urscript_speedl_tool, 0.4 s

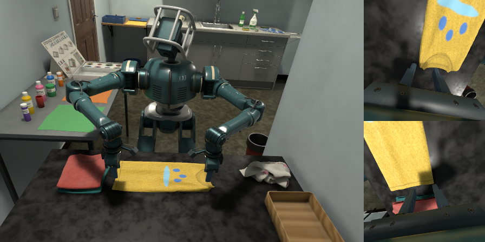R -215 704 729, 0 100 9, 3 9 -100, 42. L 163 703 737, 0 100 9, -2 -9 100, 42. Base. Camera 1540, 4 52 85, 100 -8 0

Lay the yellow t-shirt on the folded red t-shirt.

speedl(in_tool([0.041, -0.091, -0.055, -0.22, -0.02, 0.00]), a=5) # right
rq_move(149) # right
speedl(in_tool([0.040, 0.089, -0.056, 0.22, 0.00, 0.00]), a=5) # left
rq_move(148) # left
set_base([0.000, 0.000, 0.000])
